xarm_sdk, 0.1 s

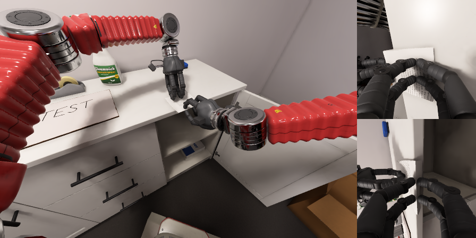R 551 78 826, 65 64 -41, -29 -29 -91, 0, tips 19 -9 146, 18 8 145, -18 9 145, -18 -9 146. L 600 148 838, -32 -24 -91, 73 55 -41, 0, tips 19 6 146, 18 -8 146, -18 -7 146, -18 7 147. Head 16 44. Camera 190 23 1119, 69 20 -70, 28 -96 0
right.set_servo_cartesian([551.4, 78.3, 825.8, -113.9, 0.0, -45.1])
right.set_gripper_position(3)
right.move_thumb(18.6, -8.5, 145.6)
right.move_index(18.4, 8.0, 144.8)
right.move_middle(-18.4, 8.9, 144.6)
right.move_ring(-18.4, -8.8, 145.8)
left.set_servo_cartesian([600.2, 147.9, 838.2, -156.1, -0.1, 127.0])
left.set_gripper_position(0)
left.move_thumb(18.6, 6.3, 146.4)
left.move_index(18.4, -8.2, 146.4)
left.move_middle(-18.4, -7.2, 146.4)
left.move_ring(-18.4, 7.5, 146.8)
head.move(16.0, 44.1)

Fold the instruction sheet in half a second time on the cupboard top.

right.set_servo_cartesian([551.5, 78.6, 825.5, -113.8, -0.1, -45.1])
right.set_gripper_position(4)
right.move_thumb(18.6, 0.7, 141.1)
right.move_index(18.4, -5.3, 138.9)
right.move_middle(-18.4, -4.5, 138.8)
right.move_ring(-18.4, 6.7, 138.5)
left.set_servo_cartesian([599.4, 147.0, 836.7, -155.9, -0.1, 127.1])
left.move_thumb(18.4, 6.8, 146.6)
left.move_index(18.4, -7.7, 145.4)
left.move_middle(-18.4, -6.3, 145.6)
left.move_ring(-18.4, 7.4, 146.8)
